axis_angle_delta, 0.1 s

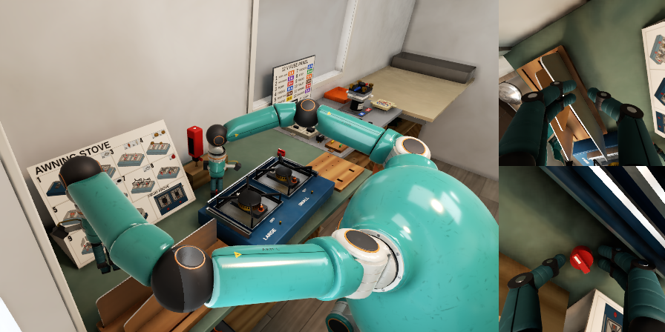R 634 -27 19, 2 0 -100, -61 79 -2, 48, tips 0 -33 146, 12 32 147, -12 32 147. L 560 444 153, -6 -2 -100, 82 -57 -4, 16, tips 0 17 145, 12 -16 146, -12 -16 147. Base. Camera 47 699 752, 44 -71 -55, -83 -56 5

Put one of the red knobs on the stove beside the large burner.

right position: 0.0 0.0 0.0; gripper: 3.8; thumb: 0.0 0.4 0.0; index: 0.0 -0.5 0.0; middle: 0.0 -0.4 0.0
left position: 0.0 0.0 0.0; gripper: 1.6; thumb: 0.0 -0.1 0.0; index: 0.0 0.0 0.0; middle: 0.0 0.0 0.0
